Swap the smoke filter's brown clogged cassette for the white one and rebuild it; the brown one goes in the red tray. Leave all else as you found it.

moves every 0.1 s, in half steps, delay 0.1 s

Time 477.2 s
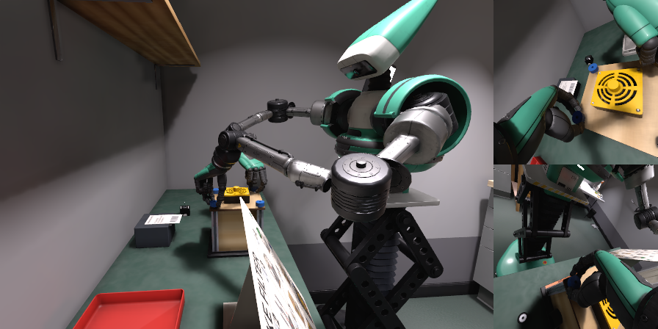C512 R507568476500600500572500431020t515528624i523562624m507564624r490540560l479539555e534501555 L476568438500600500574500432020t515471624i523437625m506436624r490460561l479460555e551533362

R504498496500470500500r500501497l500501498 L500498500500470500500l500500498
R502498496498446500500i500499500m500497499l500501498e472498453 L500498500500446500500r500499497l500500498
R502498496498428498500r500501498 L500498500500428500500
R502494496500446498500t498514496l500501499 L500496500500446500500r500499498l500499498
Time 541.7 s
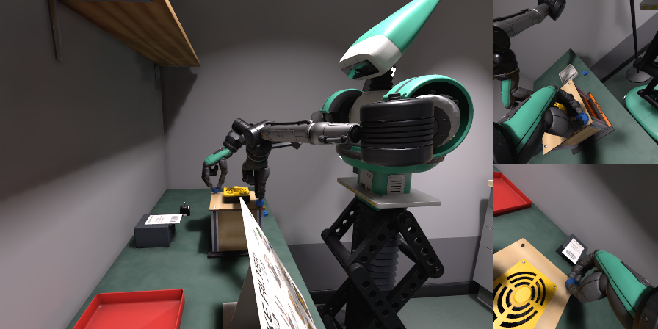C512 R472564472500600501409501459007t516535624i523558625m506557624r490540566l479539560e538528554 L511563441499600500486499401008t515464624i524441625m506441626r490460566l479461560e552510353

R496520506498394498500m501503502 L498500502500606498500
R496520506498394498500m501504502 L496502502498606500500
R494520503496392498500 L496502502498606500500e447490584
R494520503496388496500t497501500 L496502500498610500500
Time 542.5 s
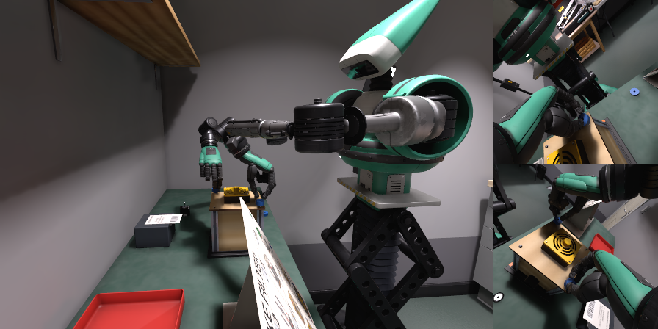C512 R472563473499600501540501408007t519536624i523558625m507558625r490540566l479539560e527524535 L511563442500600502401500513008t515464624i524441625m506441625r490460566l479461560e534505384

R494490496498476498500t492500500
R496488496t495500500m500503502
Rt501500500m500500499 L500500500500500502500
Rt503499500m500497499
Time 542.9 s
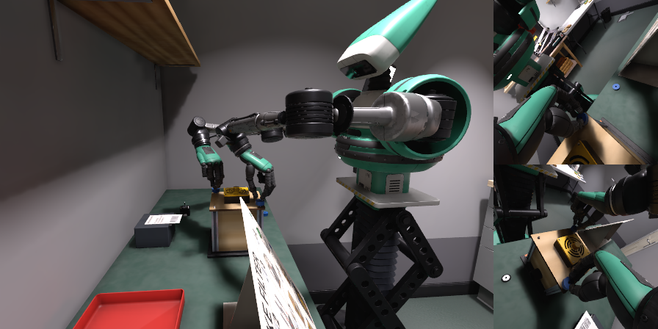C512 R471562472500600500556500417009t511536625i523558625m507562627r490540566l479539560e526521531 L510564441501600500405500530008t515464624i524441625m506441625r490460566l479461560e533503386

R502498502t503499500m500497499
Rt502500500m500498499
hold
L502500500
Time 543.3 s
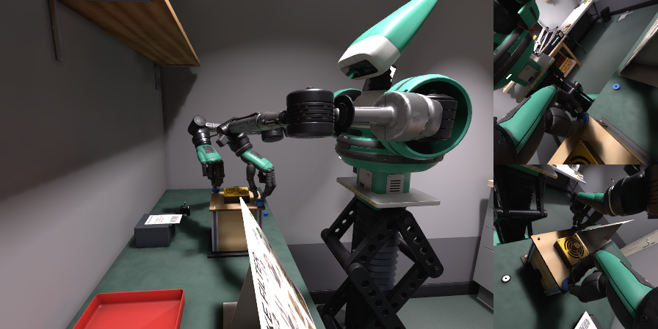C512 R471562472500600500556500417008t514535625i523558625m507558626r490540566l479539560e526521531 L511563442500600500405500531008t515464624i524441625m506441625r490460566l479461560e533503386

hold
hold
hold
hold
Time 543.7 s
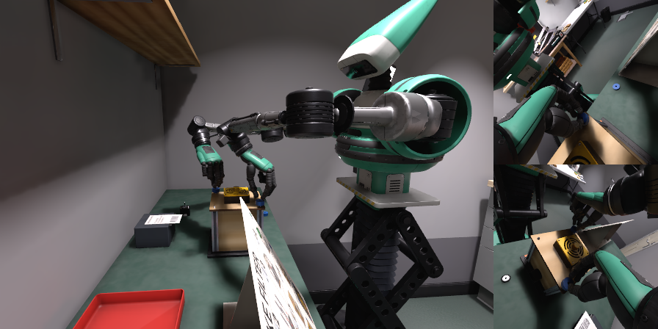C512 R471562472500600500556500417008t515536625i523558625m507558625r490540566l479539560e526521531 L511563442500600500405500531008t515464624i524441625m506441625r490460566l479461560e533503386

R500500500500508500500t500499500 L500500500500492500500t500501500
R500502500502546502500t500494500i500506501m500506500 L500500500500454500500t500507500i500494500m500494500e506498476
R500502500502588502500t500488500i500512501m500512500 L500500500500412500500t500512500i500489500m500488500
R502500500502610502500t500488500i500512500m500512500 L502498500500390500500t500512500i500489500m500488500e527506424
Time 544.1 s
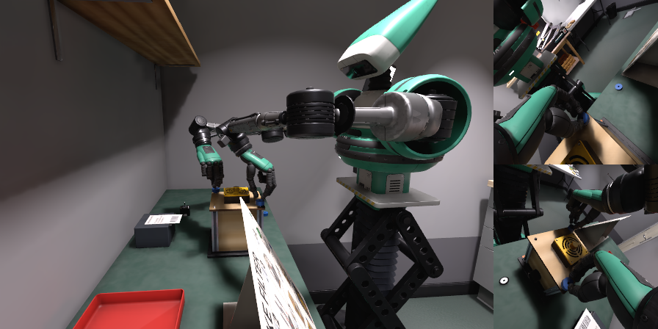C512 R471562472500600501537501407014t515532625i523562626m507562625r490540566l479539560e529524540 L511564442499600500400499509015t515468625i524438625m506438625r490460566l479461560e535503381

R502496500500616502500 L502498500502386500500i500493500m500493500
R502498498500614502500e542492574 L502498498502388500500e544496411
R502500498500606504500 L500500496502394498500t500501500
R500502498498572504500e520506524 L500502498502428498500
